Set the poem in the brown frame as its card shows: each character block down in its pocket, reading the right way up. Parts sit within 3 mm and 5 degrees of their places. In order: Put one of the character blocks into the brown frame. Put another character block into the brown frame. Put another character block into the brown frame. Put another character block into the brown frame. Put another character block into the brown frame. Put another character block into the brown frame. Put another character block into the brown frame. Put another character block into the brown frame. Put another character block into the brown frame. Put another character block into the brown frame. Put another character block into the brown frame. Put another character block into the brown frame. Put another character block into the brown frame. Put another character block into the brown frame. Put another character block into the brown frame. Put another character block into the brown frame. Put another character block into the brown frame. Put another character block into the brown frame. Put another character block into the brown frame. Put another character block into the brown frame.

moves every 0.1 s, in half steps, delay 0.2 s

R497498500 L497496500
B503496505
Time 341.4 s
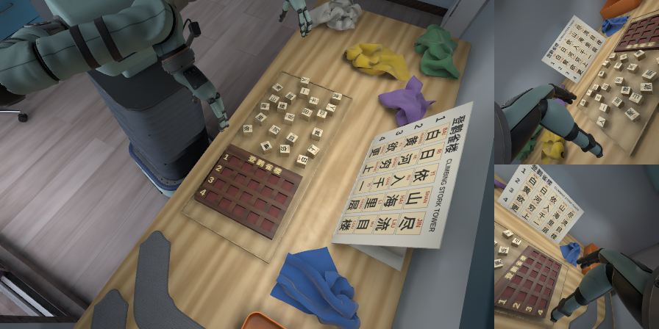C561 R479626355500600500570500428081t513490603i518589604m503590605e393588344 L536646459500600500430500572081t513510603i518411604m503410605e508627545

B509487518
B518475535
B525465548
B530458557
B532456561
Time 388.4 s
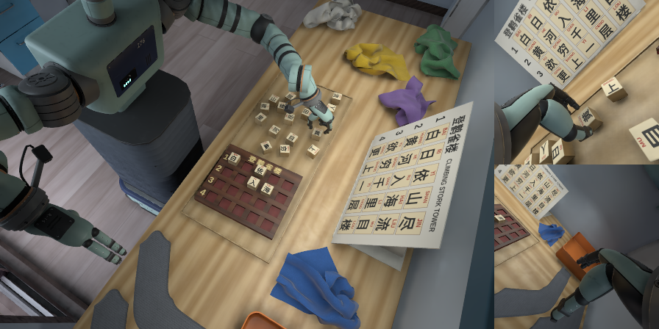C561 R435626284500600500588500452081t513490603i518589604m503590605e344601307 L559695393500600500409500541023t512486604i512436605m505464562e512659473

hold
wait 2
L498498504t500495500i500506500
L498500504
Lt500495500i500506500
L499496501t500496500i500506500
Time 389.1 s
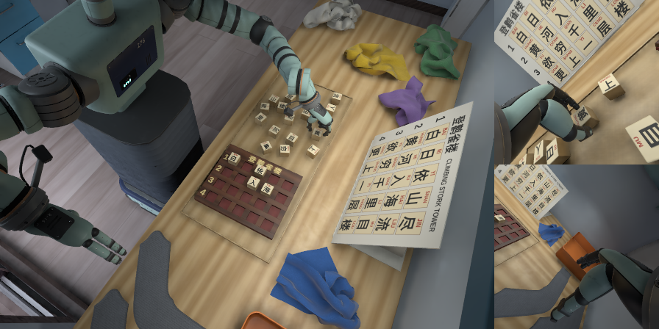C561 R435626284500600500588500452081t513490603i518589604m503590605e344601307 L559697393500600500409500541022t512485604i512437606m505464562e511660473

Lt501500500i500502500
L499492501t501494499i501507498
L497484500t501488497i502513496m500500497
L490474498t501483496i503516495
L469458488
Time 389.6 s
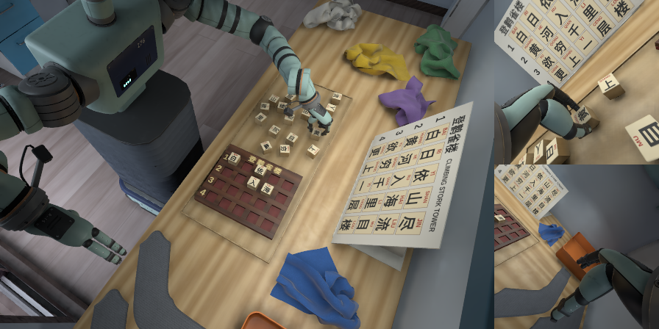C561 R435626284500600500588500452081t513490603i518589604m503590605e344601307 L559697393500600500409500541016t513482605i512442606m505464562e511659473

L441444473t501483496i502516496m500500497
L411454458500502500500
L388474449501504501500i502516495m500500497
L377486443501504501500
L376494441501504501500m500500497
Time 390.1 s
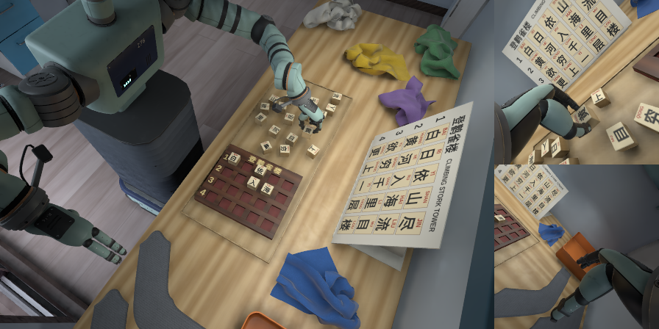C561 R435626284500600500588500452081t513490603i518589604m503590605e344601307 L546687387501600500409501541014t513480605i513443605m505463558e512658470

L376498441
L376496441500504500500
L374496443m500499498e475508416
L376498444499504501500
L388500449
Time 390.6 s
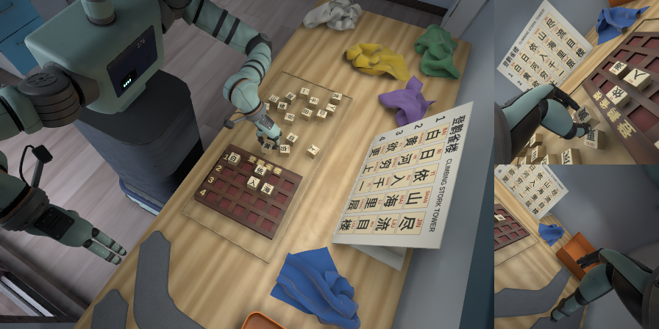C561 R435626284500600500588500452081t513490603i518589604m503590605e344601307 L513686371501600500410501544014t513480605i513444605m506463554e508662452

L404504456501504501500
L434514471
L466524488
L487522498
L497512503
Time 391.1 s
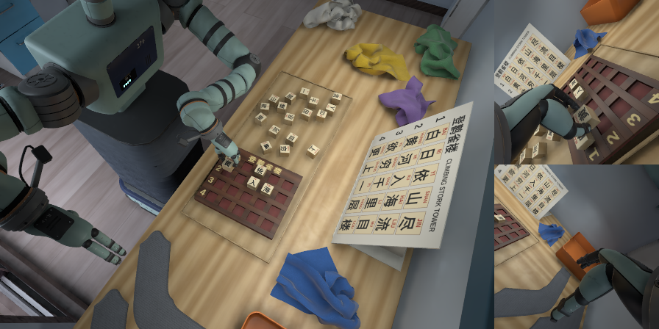C561 R435626284500600500588500452081t513490603i518589604m503590605e344601307 L485688358501600501412500547015t513480605i514444605m506462553e499664432

L500504503
hold
hold
Lt502483495
hold
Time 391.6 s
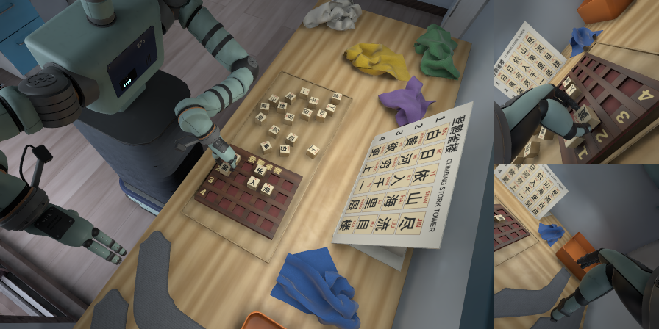C561 R435626284500600500588500452081t513490603i518589604m503590605e344601307 L484692357500600501412500547015t513480605i514444605m506462553e498666432

hold
hold
hold
L500498503497498500500
L501498504496496501500
L501502504499496501500
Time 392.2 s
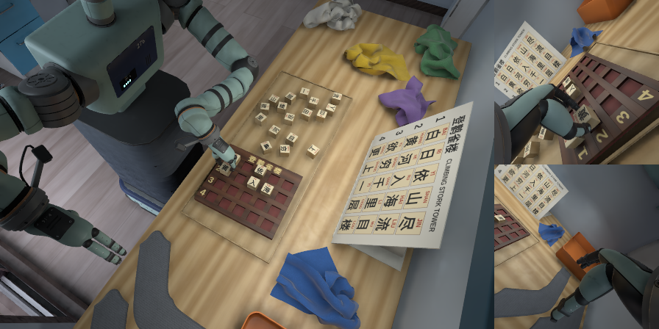C561 R435626284500600500588500452081t513490603i518589604m503590605e344601307 L484692357500600500412500547015t513480604i513443605m506462553e498666432

L501506504
L498506504
L498506504
L499508501
L499508501
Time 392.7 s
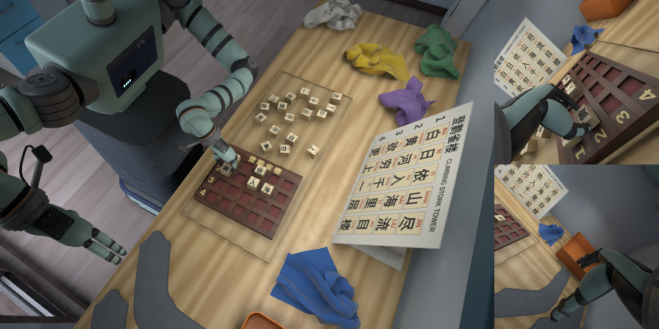C561 R435626284500600500588500452081t513490603i518589604m503590605e344601307 L484694357499600499411500545015t513480604i513443605m506462553e497667433

L500504503
Lt503483495
hold
hold
Lt501492498i500508498
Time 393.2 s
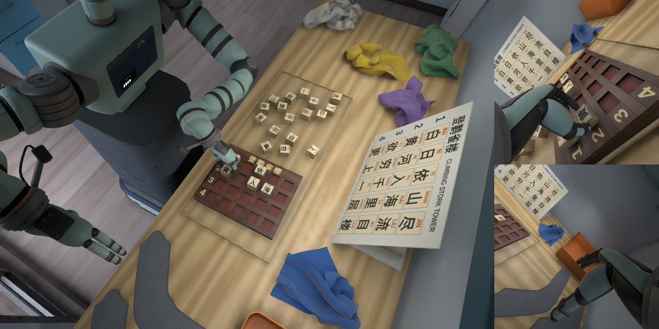C561 R435626284500600500588500452081t513490603i518589604m503590605e344601307 L484696357499600499411500545015t513480604i514443605m506462553e497668433

L497494503t499500500i500501500
Lt499501500i500499500
Lt500501500i501499500
Lt500502500i500498500
L500492503t500503500i500498500
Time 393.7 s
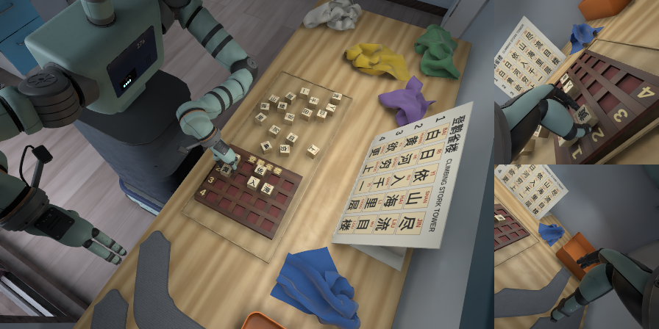C561 R435626284500600500588500452081t513490603i518589604m503590605e344601307 L484696357499600499411500545018t513482604i513442606m506462553e497668433

L500484503t500504500i500495500m500501504
L500478503t500502500i500496500m500501506
L507468507500496500500m500502506
L518462516500488500500m500500505
L543472534500474500500m500500504e528470515
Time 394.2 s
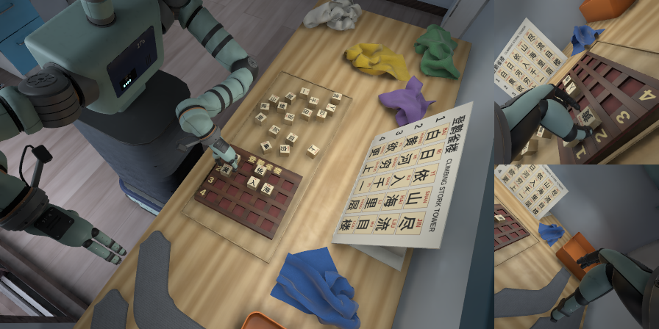C561 R435626284500600500588500452081t513490603i518589604m503590605e344601307 L484692357499600499411500545023t513485604i513437606m506464557e497667433

L569486553500460500500e554436531
L589494565500448500500i499500500e570404542
L601496572501442499500e564386544
L604496575503440500500e550390544
L603496576501438501500e536374535
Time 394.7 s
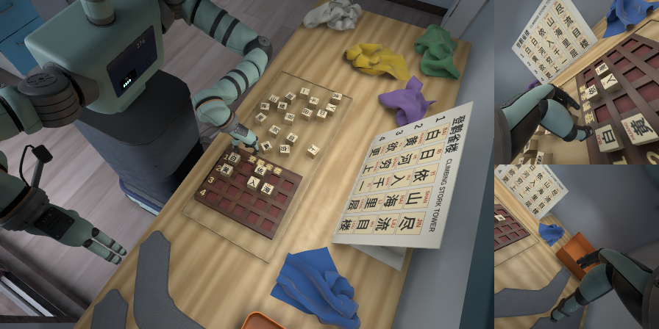C561 R435626284500600500588500452081t513490603i518589604m503590605e344601307 L502688370500600498401500512023t513486604i513436606m506464562e508653439

L601498575501438501500e519344518
L607492575501438501500e501352504
L608490577500438500500e493400504
L607492575501440499500e494450505
L604494575503440500500e498484507
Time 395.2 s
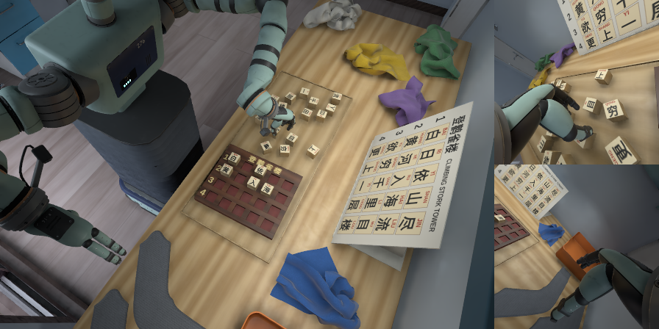C561 R435626284500600500588500452081t513490603i518589604m503590605e344601307 L531688390500600499411500454023t513486604i512436606m506464562e516617447

L601498575501442501500
L594504568500446500500
L580508559501452499500
L551506540503470500500
L523506522501486499500
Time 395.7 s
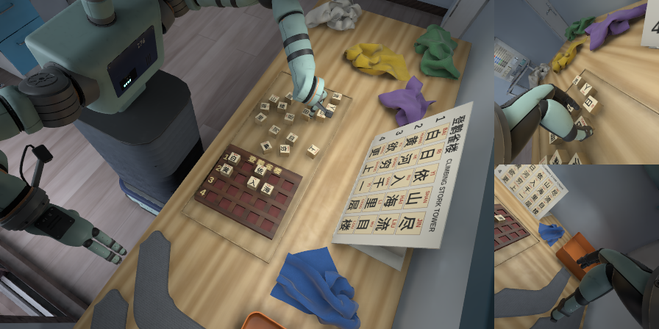C561 R435626284500600500588500452081t513490603i518589604m503590605e344601307 L559688409500600499449499414023t513486604i512436606m506464562e516612450

L507504510501494499500
hold
hold
hold
hold
L500506503
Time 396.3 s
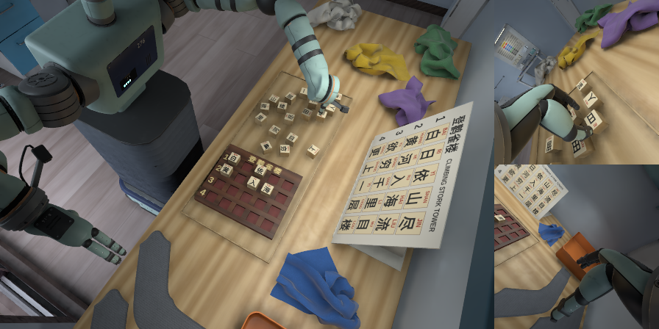C561 R435626284500600500588500452081t513490603i518589604m503590605e344601307 L564690413500600500459500409023t513486604i512436606m506464562e517616449

L500516503
L500524503
L500528503
L498522504
L497512503
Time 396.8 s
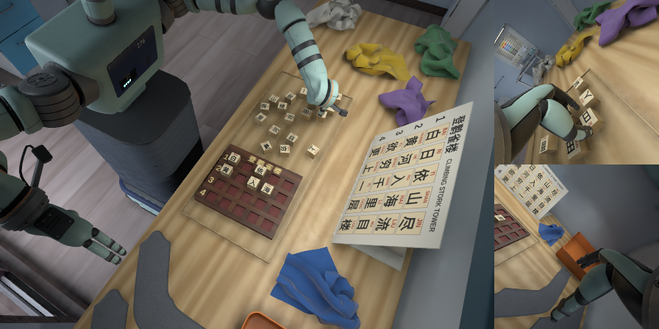C561 R435626284500600500588500452081t513490603i518589604m503590605e344601307 L565694413500600501459501409023t513486604i512436606m506464562e517619448

L497506503
hold
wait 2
Lt500495500i500506500
L499498501
Lt500495500i500507500
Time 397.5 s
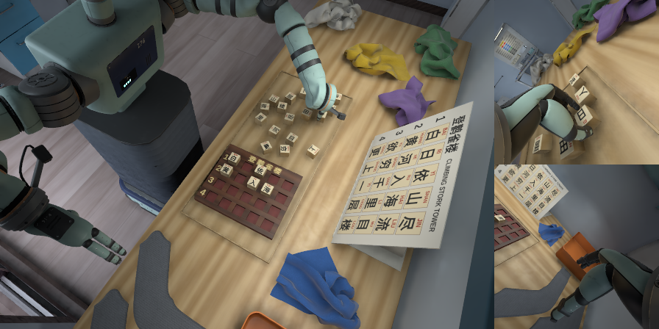C561 R435626284500600500588500452081t513490603i518589604m503590605e344601307 L564697413500600501459501409023t513486604i512436606m506464562e517621447

Lt500496500i501507500
L500496503t500498500i501505499
L500492503t500492498i501510497m500500499
L497486503t501485496i502515495m500500497
L494476500500506500500t501483495i502515495
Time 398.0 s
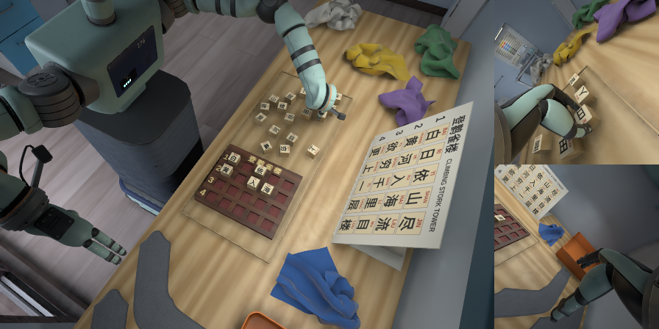C561 R435626284500600500588500452081t513490603i518589604m503590605e344601307 L565697413500600501459501409016t513482605i513443606m506464562e517621447

L483456491500522500500t501482495i502516495m500500497
L471444481499538501500m500500497
L457456469499558501500
L446474460500574500500t502484496m500500497
L442488456500582500500
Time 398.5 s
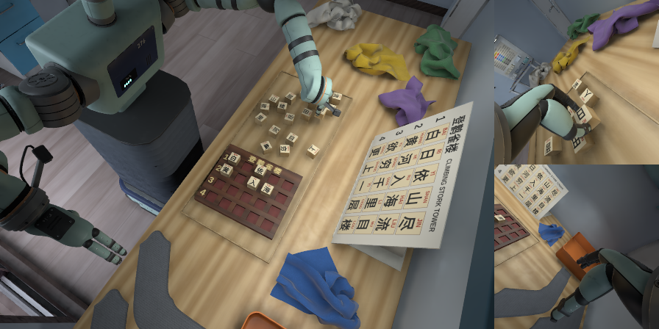C561 R435626284500600500588500452081t513490603i518589604m503590605e344601307 L561689410500600500444500417014t513481604i512444605m506464558e517614451

L442496456499584501500
L442498456499584501500t501483496m500499498
L440498455500584500500
L440498455500584500500
L442498456500584503500
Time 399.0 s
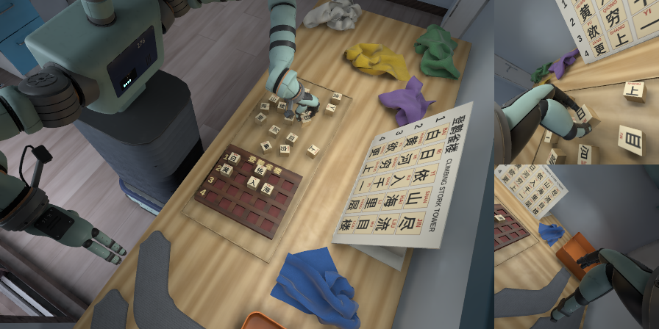C561 R435626284500600500588500452081t513490603i518589604m503590605e344601307 L546686398500600500402501479015t513481604i512444605m506464555e518611461

L442498456500584503500
L442500456499584501500e502514517
L440500455499584501500e501508507
L442498456499584501500e500506497
L442498456499586501500
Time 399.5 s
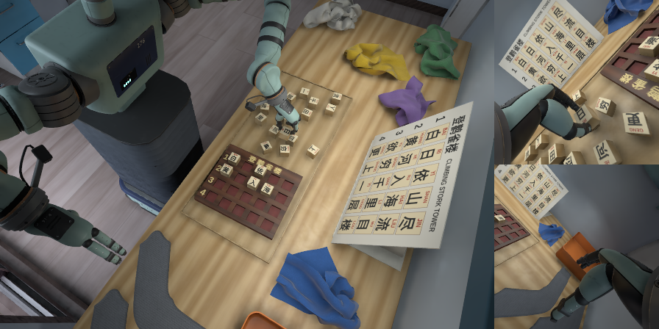C561 R435626284500600500588500452081t513490603i518589604m503590605e344601307 L529686385501600501417500556015t513481604i512444605m506463554e519614467

L440498455498586504500
L443498455498584504500
L443498455499582501500
L443502455499580501500
L447506456499578501500
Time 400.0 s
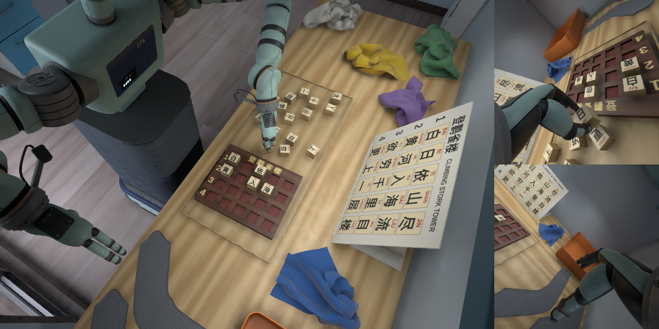C561 R435626284500600500588500452081t513490603i518589604m503590605e344601307 L513686372500600501484499599015t513481604i512444605m506463554e518614463

L458516468497560503500
L471524481497540503500
L485522493500522500500
L494514500
L499504501
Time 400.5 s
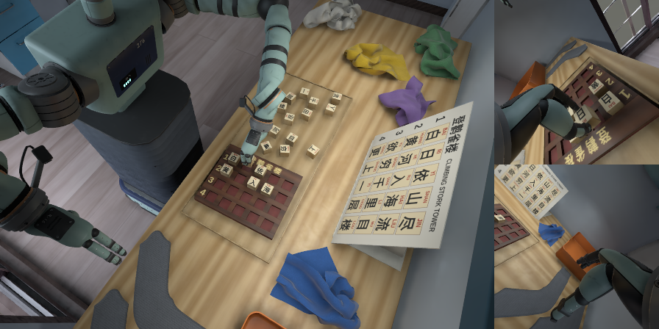C561 R435626284500600500588500452081t513490603i518589604m503590605e344601307 L501690362500600500544500590015t513481604i512444605m506463554e518625452

hold
hold
hold
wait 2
L499498501501500501500
L499500499503502503500
